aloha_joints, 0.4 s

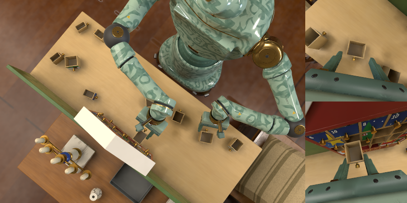R joints 112 0 -97 79 96 -95 111, 607 61 220, 58 0 -82, 0 -100 0, 41. L joints 63 65 -69 140 82 -119 136, 422 289 81, 41 20 -89, 44 -90 0, 76. Torso joints 254. Base. Camera 569 84 1335, -8 -6 -100, -62 79 0
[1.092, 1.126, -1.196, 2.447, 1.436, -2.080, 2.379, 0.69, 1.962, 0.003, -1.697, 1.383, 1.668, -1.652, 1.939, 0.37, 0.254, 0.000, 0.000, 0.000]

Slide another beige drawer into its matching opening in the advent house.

[1.086, 1.126, -1.199, 2.444, 1.425, -2.076, 2.386, 0.69, 1.957, 0.004, -1.691, 1.367, 1.669, -1.646, 1.917, 0.01, 0.254, 0.000, 0.000, 0.000]
